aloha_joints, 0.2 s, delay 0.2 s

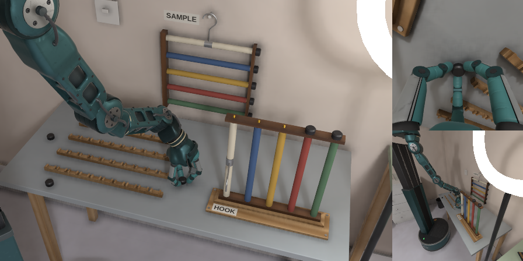R joints -18 18 43 -48 -52 -87, 458 55 736, 0 0 -100, -69 73 -1, 23, tips 0 -19 153, 18 11 153, -16 9 153. Torso joints 806. Base. Camera -105 -744 1759, 46 61 -64, 80 -59 2
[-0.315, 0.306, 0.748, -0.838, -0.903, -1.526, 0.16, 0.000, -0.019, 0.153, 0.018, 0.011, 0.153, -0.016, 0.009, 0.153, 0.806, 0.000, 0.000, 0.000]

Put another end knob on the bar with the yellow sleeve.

[-0.314, 0.279, 0.821, -0.806, -0.936, -1.574, 0.03, 0.000, -0.002, 0.145, -0.002, -0.002, 0.140, 0.003, -0.002, 0.140, 0.806, 0.000, 0.000, 0.000]
